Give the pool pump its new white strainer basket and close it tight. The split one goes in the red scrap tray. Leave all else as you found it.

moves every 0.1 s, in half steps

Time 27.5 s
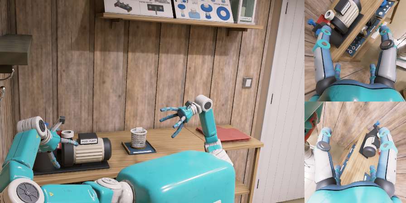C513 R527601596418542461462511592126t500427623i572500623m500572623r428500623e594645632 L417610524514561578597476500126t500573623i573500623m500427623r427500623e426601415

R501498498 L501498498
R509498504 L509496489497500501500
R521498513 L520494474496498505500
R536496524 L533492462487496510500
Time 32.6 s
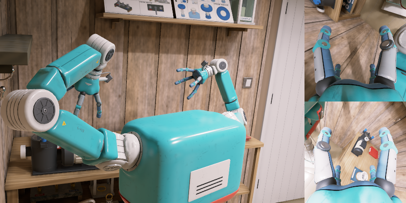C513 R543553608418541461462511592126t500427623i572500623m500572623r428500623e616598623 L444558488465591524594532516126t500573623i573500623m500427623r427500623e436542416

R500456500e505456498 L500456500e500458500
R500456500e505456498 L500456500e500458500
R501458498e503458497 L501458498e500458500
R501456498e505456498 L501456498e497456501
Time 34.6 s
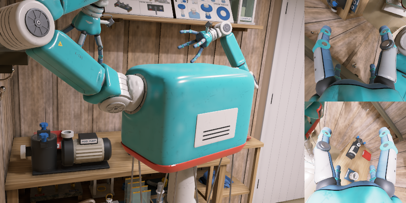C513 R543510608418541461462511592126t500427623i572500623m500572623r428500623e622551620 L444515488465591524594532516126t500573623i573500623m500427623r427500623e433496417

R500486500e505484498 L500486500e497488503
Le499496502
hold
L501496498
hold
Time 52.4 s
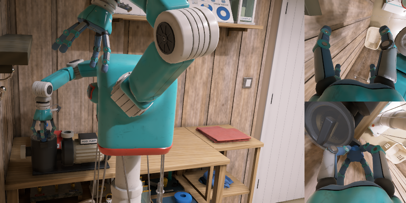C513 R383619579500600500530500405029t500479622i521500622m500521621r479500621e407551646 L457513437463591480527532591126t500573623i573500623m500427623r427500623e515495396

R499496502498388499500
R499496502500388500500
R499496502500388500500
R499496502500388500500
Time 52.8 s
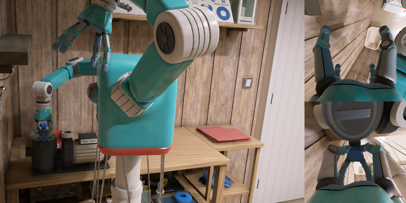C513 R383619579500600500591500459029t500479621i521500622m500521621r479500621e406549646 L457513437463591480527532591126t500573623i573500623m500427623r427500623e515495396

R499496502500390500500
R499496502498388499500
R499496502498388499500
R499496502499388502500
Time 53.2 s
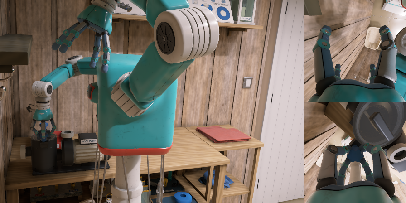C513 R383619579500600500592500540029t500479621i521500622m500521621r479500621e405547645 L457513437463591480527532591126t500573623i573500623m500427623r427500623e515495396

R499496502499396502500
R499496502500436500500
R499496502500476500500
hold
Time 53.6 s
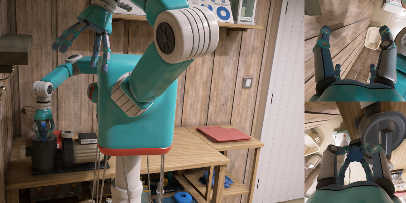C513 R383619579500600500569500572029t500479622i521500622m500521621r479500621e405545645 L457513437463591480527532591126t500573623i573500623m500427623r427500623e515495396

hold
Rt500521489i470500481m500471482r530500482
R499496502501504498500t500507497i488500496m500489496r511500496
R499496502501508498500t500499500i501500500m500501500r499500500
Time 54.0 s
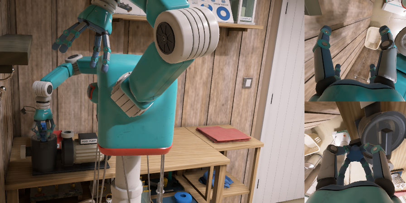C513 R383619579500600500570500571031t500478622i522500622m500522622r478500622e405545645 L457513437463591480527532591126t500573623i573500623m500427623r427500623e515495396

R499496502500516500500t500498500i502500500m500502500r498500500
R500498500502536501500t500497500i503500500m500502500r498500500e498498499
R500498500502560501500t500497500i504500500m500503500r497500500
R500498500500586500500t500491500i509500500m500509500r492500500
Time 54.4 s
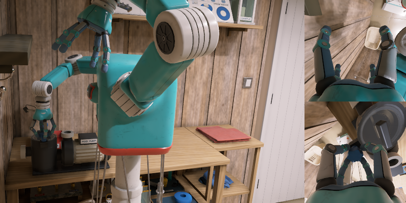C513 R383618579500600500590500544039t500474622i526500622m500526622r474500622e405545645 L457513437463591480527532591126t500573623i573500623m500427623r427500623e515495396

R503498499500608500500m500510500
R503498499500618500500t500494501i506500501r494500501
R503498499500620500500m500503501
R502498501502620501500i502500501
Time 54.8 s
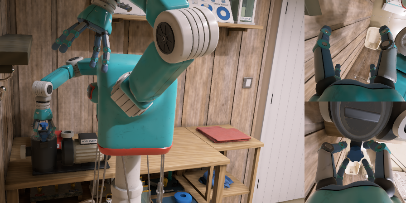C513 R383619579500600500591500459055t500466623i533500623m500535623r467500623e406548646 L457513437463591480527532591126t500573623i573500623m500427623r427500623e515495396

R500498500502620501500i501500500r499500500
R500498500500620500500e502506501
R500498500500620500500
R502498501500620500500
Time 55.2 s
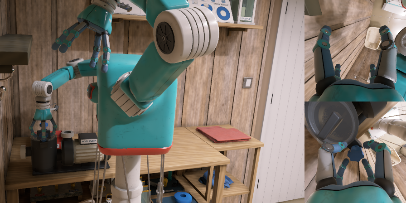C513 R383619579500600500525500403055t500466623i533500623m500534623r467500623e406550646 L457513437463591480527532591126t500573623i573500623m500427623r427500623e515495396

R502498501500620500500
R502496501500620500500
R502498501501620498500
R500498500501620498500
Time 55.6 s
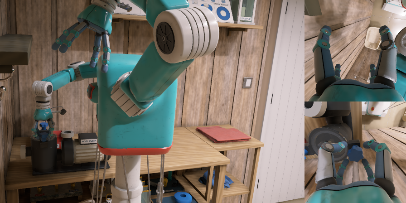C513 R383619579500600500440500420055t500466623i533500623m500534623r467500623e408554646 L457513437463591480527532591126t500573623i573500623m500427623r427500623e515495396

R500498500502620501500
R502498501502620501500
R502498501500620500500
R500496500500620500500e504512500
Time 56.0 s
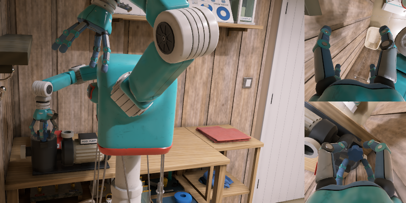C513 R383619579500600500400500496055t500466623i533500623m500534623r467500623e409558646 L457513437463591480527532591126t500573623i573500623m500427623r427500623e515495396

R501498498500620500500
R503498499500622500500
R502498501502620501500
R501498503502620501500
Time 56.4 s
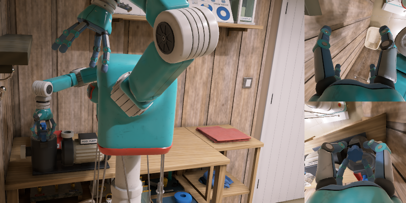C513 R384619579500600500435500576055t500466623i533500623m500534623r467500623e410562646 L457513437463591480527532591126t500573623i573500623m500427623r427500623e515495396

R502498501500612500500
R500498500500572500500
R500496500
hold
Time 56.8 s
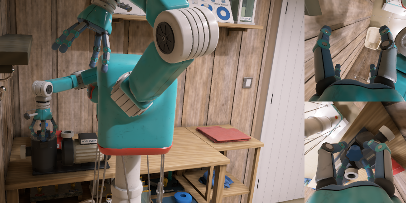C513 R384618579500600500473500596055t500466623i533500623m500534623r467500623e412565646 L457513437463591480527532591126t500573623i573500623m500427623r427500623e515495396

hold
Rt500504500i496500500m500495500r504500500
Rt500512500i488500500m500488500r512500500
Rt500512500i488500500m500488500r512500500
Rt500504499i495500499m500495499r505500499
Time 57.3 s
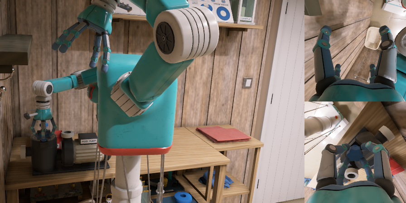C513 R384618579500600500472500596041t500473623i527500623m500528624r473500623e412565646 L457513437463591480527532591126t500573623i573500623m500427623r427500623e515495396

Rt500513495i481500492m500481492r519500492
Rt500520489i472500483m500472483r529500483
R500498500500496500500t500524486i467500479m500468479r533500479
R500498500500476500500t500521488i471500482m500472483r529500482
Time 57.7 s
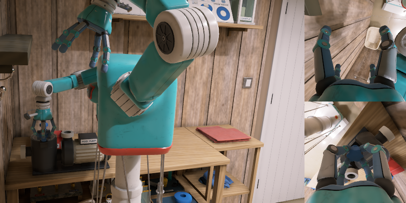C513 R384619579500600500471500596029t500478622i522500622m500521621r478500622e412565646 L457513437463591480527532591126t500573623i573500623m500427623r427500623e515495396

R500496500500448500500t500519490i474500485m500474485r527500484e493484501
R500496500500420500500i473500485
R500496500500400500500i473500484r528500484
R500496500497390501500
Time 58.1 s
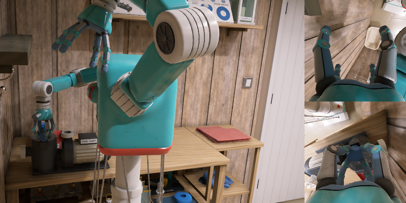C513 R384619579500600500425500567029t500478622i522500622m500521622r478500622e410561646 L457513437463591480527532591126t500573623i573500623m500427623r427500623e515495396

R502496501498388499500
R502496501500388500500
R502496501500388500500
R502496501500388500500
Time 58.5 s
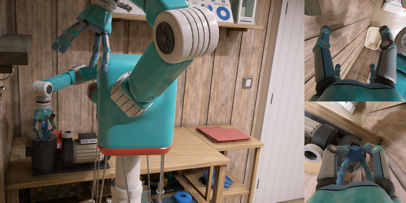C513 R383619579500600500401500489029t500478622i522500622m500521622r478500622e409558646 L456513437463591480527532591126t500573623i573500623m500427623r427500623e515495396

R502496501500388500500
R502496501498388499500
R502496501498388499500t500521489i471500483m500472483r529500483e494478500
R502496501500388500500t500520490i472500484m500473484r528500484
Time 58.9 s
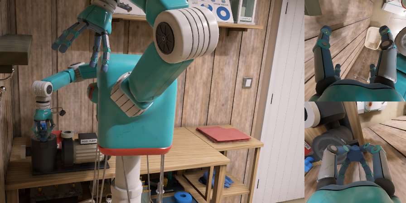C513 R383619579500600500441500419029t500478622i522500622m500521622r478500622e408554646 L456513437463591480527532591126t500573623i573500623m500427623r427500623e515495396

R502496501500388500500t500521489i471500483m500472483r529500483
R502496501500388500500t500520490i472500484m500473484r528500484
R500496500498388499500t500519490i473500484m500473485
R500496500498388499500
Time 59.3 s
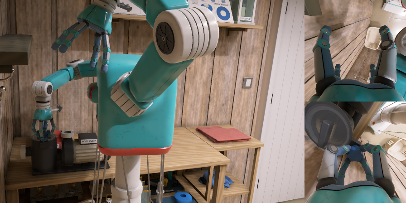C513 R383618579500600500521500402029t500478622i522500622m500521622r478500622e407551646 L456513437463591480527532591126t500573623i573500623m500427623r427500623e515495396

R500496500500390500500
R500496500500388500500
R500496500500388500500
R500496500498388499500
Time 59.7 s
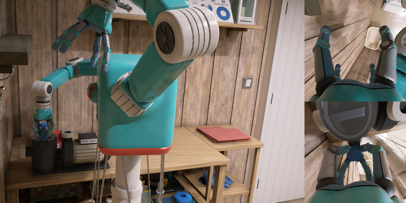C513 R384618579500600500586500449029t500478622i522500622m500521622r478500622e406549646 L457513437463591480527532591126t500573623i573500623m500427623r427500623e515495396

R500496500498388499500t500520489i471499483m500472483r529499483
R500496500500388500500t500519490i473499484m500473484r528499484
R500496500499388502500t500520489i471499483m500472483r529499483
R500496500498388499500t500519490i473499484m500473484r528499484e494480498
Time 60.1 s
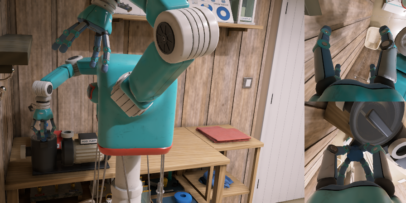C513 R384618579500600500595500530029t500478622i522500622m500521622r478500622e405546645 L457513437463591480527532591126t500573623i573500623m500427623r427500623e515495396

R500496500498396499500t500520489i471499483m500472483r529499483
R498496499500434500500t500519490i473499484m500473484r528499484
Rt500520489i471499483m500472483r529499483
R501496498500496500500i471499483r529499483
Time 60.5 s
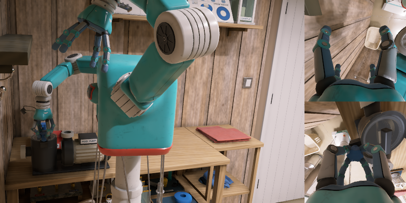C513 R383618579500600500570500572029t500478622i522500622m500521622r478500622e404544645 L457513438463591480527532591126t500573623i573500623m500427623r427500623e516495396

Rt500523487i468499480m500468479r532499479
Rt500519490i473499485m500474485r527499485
Rt500507497i490500496m500490496r510500496
R501496498500502500500t500499500i501500500m500501500r499500500
R500498500500508500500t500498500i502500500m500502500r498500500
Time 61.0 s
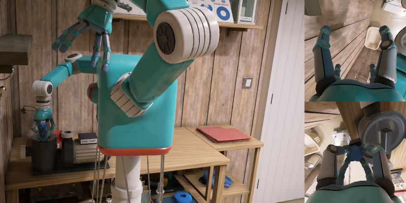C513 R383618579500600500569500572031t500477622i523500622m500522622r477500622e404544645 L457513438463591480527532591126t500573623i573500623m500427623r427500623e516495396

R500498500500516500500t500497500i503500500m500503500r497500500
R500498500500536500500t500496500i503500500m500503500r496500500
R500498500500558500500t500491500i508500500m500509500r492500500
R503498499500586500500t500493501i508500501m500511501
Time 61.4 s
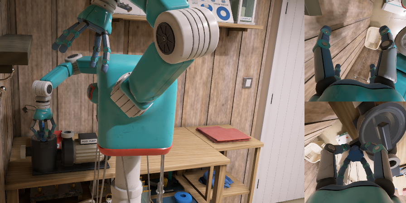C513 R383618579500600500586500551042t500472622i527500622m500527622r472500622e405545645 L457513437463591480527532591126t500573623i573500623m500427623r427500623e516495396

R503498499502608501500t500495501m500508501r494500501
R502498501502618501500m500503501
R500498500500620500500t500499500
R502498501500620500500t500499500i501500500m500499500r499500500
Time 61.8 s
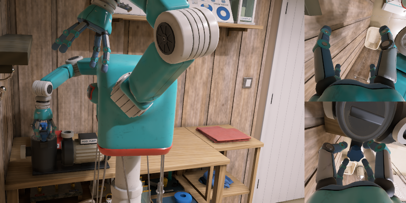C513 R383618579500600500595500470054t500467623i533500623m500534624r467500623e406548646 L457513437463591480527532591126t500573623i573500623m500427623r427500623e516495396

R502498501500620500500
R500498500500620500500
R500498500501620498500
R500498500503620499500e501510498
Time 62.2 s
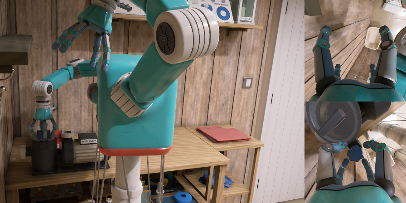C513 R383618579500600500536500407054t500467623i533500623m500534623r466500623e407551646 L457513437463591480527532591126t500573623i573500623m500427623r427500623e516495396

R502498501502620501500
R502498501502620501500
R502498501500620500500
R500496500500620500500
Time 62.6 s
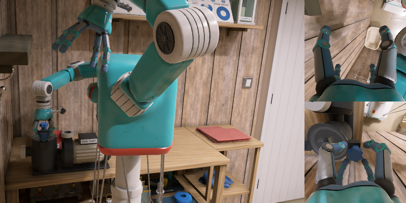C513 R383618579500600500450500413054t500467623i533500623m500534623r466500623e408554646 L457513437463591480527532591126t500573623i573500623m500427623r427500623e515495396

R502498501500620500500
R502498501500620500500e504512500
R502498501500620500500
R500496500502620501500
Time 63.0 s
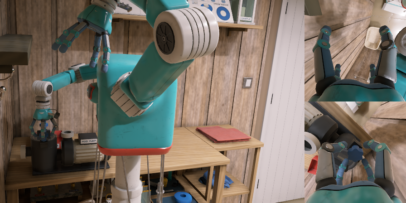C513 R384618579500600500401500485054t500467623i533500623m500534623r466500623e409557647 L457513437463591480527532591126t500573623i573500623m500427623r427500623e515495396

R500498500502622501500
R500498500500620500500
R502498501500620500500
R502498501500620500500e506514500
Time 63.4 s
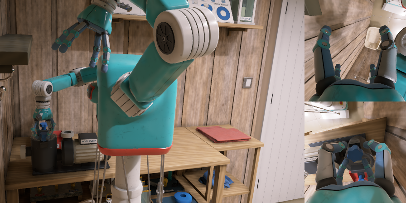C513 R383618579500600500427500568054t500467623i533500623m500534623r466500623e410561646 L457513437463591480527532591126t500573623i573500623m500427623r427500623e515495396

R502498501500612500500
R500496500502570501500
R501498498500526500500
hold
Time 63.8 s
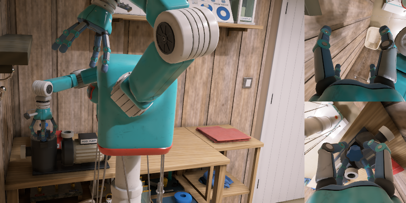C513 R384618579500600500472500596054t500467623i533500623m500534623r466500623e411563646 L457513437463591480527532591126t500573623i573500623m500427623r427500623e515495396

R502498501
Rt500504500i496500500m500495500r504500500
Rt500512500i488500500m500487500r512500500
Rt500512500i488500500m500487500r512500500
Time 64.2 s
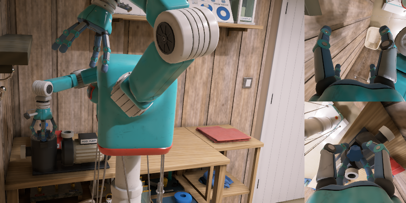C513 R384618579500600499473501596040t500474623i527500624m500527624r473500623e411563646 L457513437463591480527532591126t500573623i573500623m500427623r427500623e515495396

Rt500504499i495500498m500495498r505500498
Rt500513494i481500491m500480491r519500491
Rt500521488i471500483m500470482r529500483
R500496500500496500500t500527483i463500475m500463474r536500475
